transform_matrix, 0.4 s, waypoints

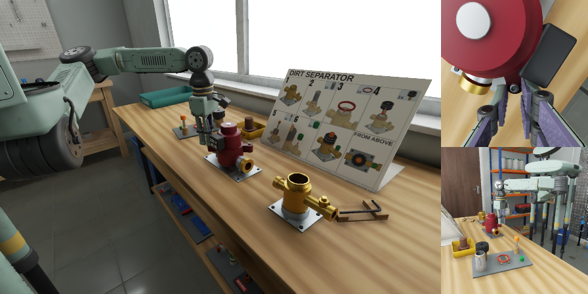R 631 -27 95, 0 0 -100, -97 -23 0, 15. Base. Camera 178 -501 390, 65 61 -45, 65 -75 -7
matrix: 0.233 -0.972 0.000 0.631 -0.972 -0.233 0.001 -0.027 -0.001 0.000 -1.000 0.095; gripper: 0.015
base: 0.000 0.000 0.000

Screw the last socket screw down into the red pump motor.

matrix: 0.369 -0.929 -0.001 0.631 -0.929 -0.369 0.000 -0.027 0.000 0.001 -1.000 0.095
base: -0.001 0.000 0.000
